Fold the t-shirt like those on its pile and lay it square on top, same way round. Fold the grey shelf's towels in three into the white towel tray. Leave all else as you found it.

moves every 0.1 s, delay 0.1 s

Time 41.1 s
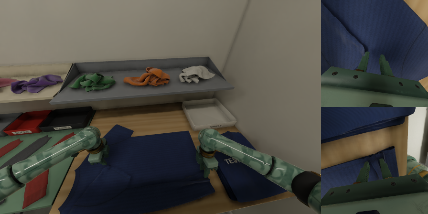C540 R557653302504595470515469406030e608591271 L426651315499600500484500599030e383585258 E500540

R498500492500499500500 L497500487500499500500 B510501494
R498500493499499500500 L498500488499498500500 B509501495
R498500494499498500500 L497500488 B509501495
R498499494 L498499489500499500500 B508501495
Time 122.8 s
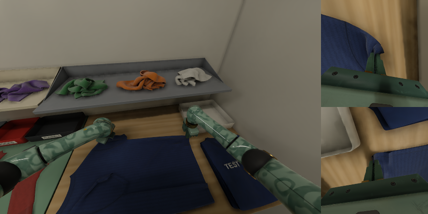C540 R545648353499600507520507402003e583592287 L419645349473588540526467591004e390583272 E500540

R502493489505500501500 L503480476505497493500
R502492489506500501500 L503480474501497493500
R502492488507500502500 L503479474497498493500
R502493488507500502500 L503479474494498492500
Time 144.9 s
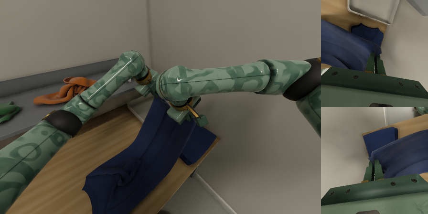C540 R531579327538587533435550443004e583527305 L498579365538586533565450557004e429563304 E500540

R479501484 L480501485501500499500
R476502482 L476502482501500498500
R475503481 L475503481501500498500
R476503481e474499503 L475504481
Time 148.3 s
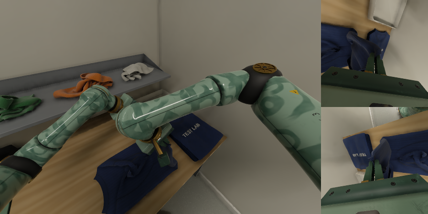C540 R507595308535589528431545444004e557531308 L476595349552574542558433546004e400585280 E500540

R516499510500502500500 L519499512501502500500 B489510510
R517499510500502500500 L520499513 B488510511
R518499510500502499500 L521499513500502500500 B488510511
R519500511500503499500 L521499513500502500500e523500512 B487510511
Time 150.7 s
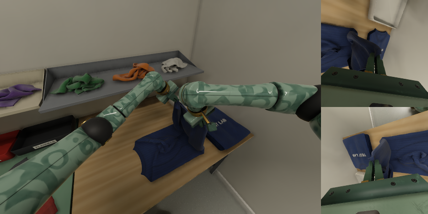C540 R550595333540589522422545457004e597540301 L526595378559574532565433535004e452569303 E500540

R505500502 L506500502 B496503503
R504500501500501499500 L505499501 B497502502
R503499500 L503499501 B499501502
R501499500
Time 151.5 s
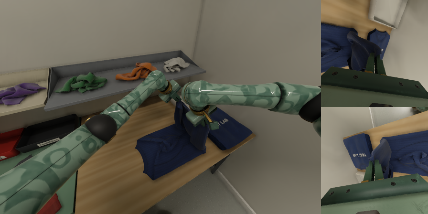C540 R552595334541589521422546458004e599540300 L529595379559574532566433535004e456567303 E500540

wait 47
R499500499 L499499499
R493500495 L492500496
R485501491 L484502492
R477503488 L476504489
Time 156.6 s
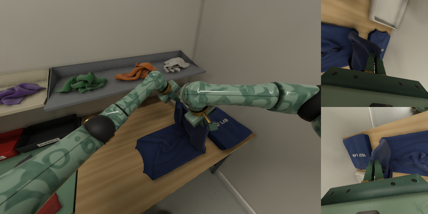C540 R550595333541589521422546458004e597539301 L526595378559574532566433535004e454568303 E500540

R474507487 L473507488
R475511487 L474512488
R477516487 L476517488499500501500
R478521488e480515507 L478521489
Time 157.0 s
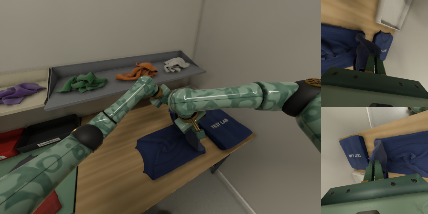C540 R541598328541589521422546458004e589538304 L517598373559574532565433535004e443576300 E500540

R478524489501500500500e480519506 L479523489
R479526489 L479526490499500501500
R479526489 L479527490
R479526489500499500500 L479526489500501501500
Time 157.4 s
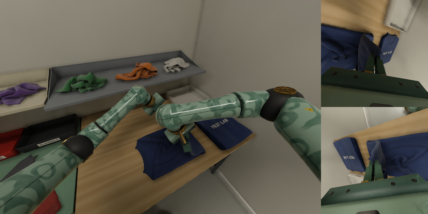C540 R531610323541588522422547458004e580545307 L507610368557576531566435536004e434584296 E500540

R479525489 L479525489500501502500
R479524489 L479524490499500502500
R479524489501500500500e478521499 L479524489499500502500
R479524489e478522498 L479524489499500502500
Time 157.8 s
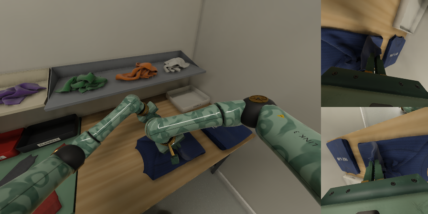C540 R523620319541588522422547458004e570553308 L499620364556577530568436536004e427590290 E500540

R479523489e479520497 L479523489498500502500
R479523489e479520495 L479523490498500502500
R479523489 L479524490499500502500
R479523488 L479524489499500503500
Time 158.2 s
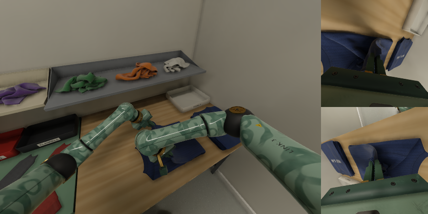C540 R513631314542588522422547458004e560562306 L489631359553580528570440538004e420594284 E500540

R479523489 L480523489499500503500
R479523489 L480523489498500503500
R480524489 L479524489498500504500
R479523489 L480524489498500505500
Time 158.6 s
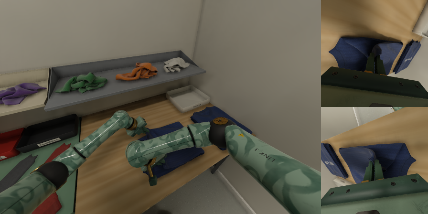C540 R504642309542588522422547458004e550570303 L480642355550583526573444539004e415597279 E500540

R480522489 L481522490498500505500
R484518491 L485517492498500504500
R489512494 L489512494
R495505497 L494507497499499501500
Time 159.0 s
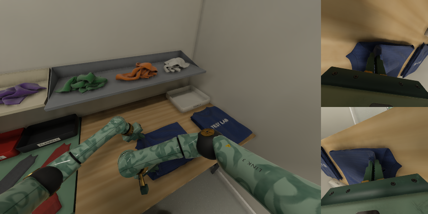C540 R496651305542588522422547458004e542577298 L473650351545586524576449540004e412598276 E500540

R498501498
hold
hold
hold
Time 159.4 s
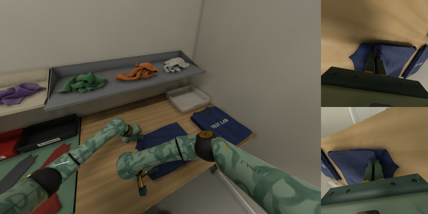C540 R495651305541588522422547458004e540578296 L472652350544586524576450541004e411598275 E500540

hold
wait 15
R499502498 L498501499
R497503497501500499500 L496503499501500499500
R497503497501500498500 L495504498
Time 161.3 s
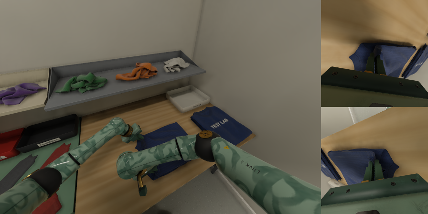C540 R495652304541588522422547458004e540578296 L471652350544586524576450541004e411598275 E500540

R496503496 L495504498501500499500
R497504496501500499500 L495503498501500499500
R497504497501500499500 L495503499500500499500
R498502498 L497502499500500499500
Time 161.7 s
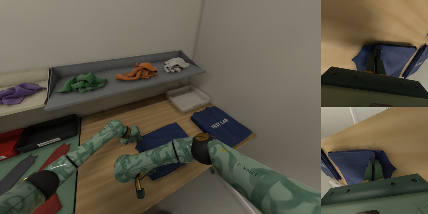C540 R494653303543587523423549459004e537579295 L469654350546585525575448540004e410599273 E500540

hold
hold
hold
hold
hold
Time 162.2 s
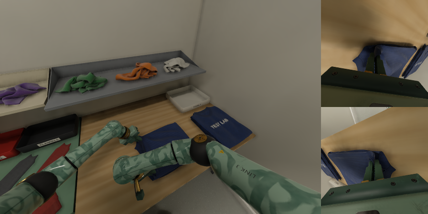C540 R493654303544587524424550459004e536580294 L469654349547585525575447540004e409599272 E500540

hold
R498498498499500501526 L498498499499500502526
R496497496498500503500 L495497498498500505500
R494497495497500505500 L493497498497500507500
R493497495497500506500e508504501 L492498497496500507500
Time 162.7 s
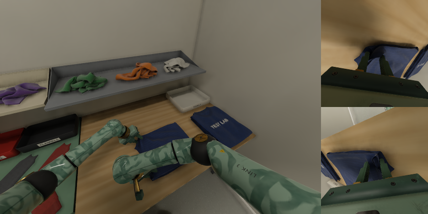C540 R492653302541588522422547458030e537579294 L467654349543587523577451541030e409598273 E500540

R492498495497500507500 L491498495496500507500
R491500494497500507500 L490499495496500508500
R490499493496500507500 L490498496496500508500
R492498494496500507500 L491498496495500508500
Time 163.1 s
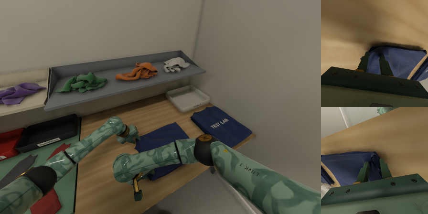C540 R488653299532593518418537456030e539581295 L463653347533593518582463544030e408596275 E500540

R493496495496500508500 L492496496495500508500
R493494496496500508500 L493494497496500508500
R495494497496500507500 L494494498497500507500
R497495497497500505500 L496495498497500505500
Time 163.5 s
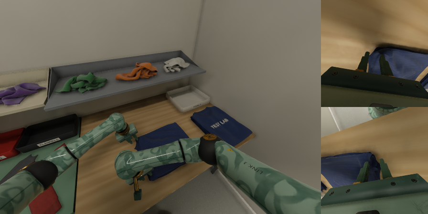C540 R485651298521597512415524454030e543581295 L459651346522597512585475546030e408593278 E500540

hold
hold
hold
R503500501500500501520 L503500501500500501520
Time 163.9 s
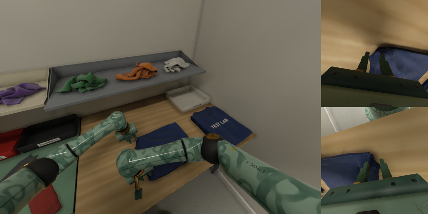C540 R485650297518598510414521454030e545582296 L459650346519598510586479547030e409592280 E500540

R506500503 L506500503499500502500
R508501505499500502500 L508501504499500502500
R509502505499500502500 L508502503499500502500
R507503503499500502500 L507503502499500502500
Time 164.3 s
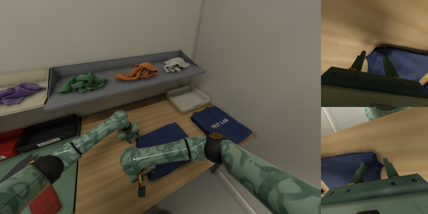C540 R487650299516598509413518454050e548582296 L461651347516598509586481547050e412592282 E500540

R505504503499500502500 L505503502499500502500
R503505502 L503504501
R502506501 L502506500
R501508500 L501508500
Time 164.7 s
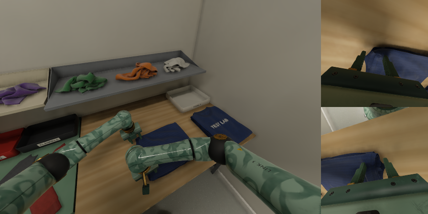C540 R489652300514599508413516453050e552583296 L463653348514599508587484547050e415592284 E500540

R501509499 L501509500
R501510499 L501511500
R501511500 L501512500
R501510500 L500510500
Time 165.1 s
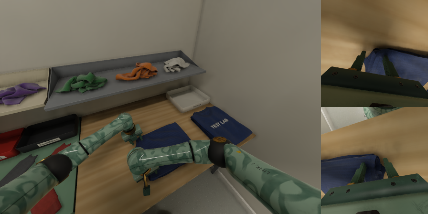C540 R489657300514599508413516453050e552585295 L464657348514599507587484547050e417593283 E500540

R500507500 L500507500
R500504500
hold
hold
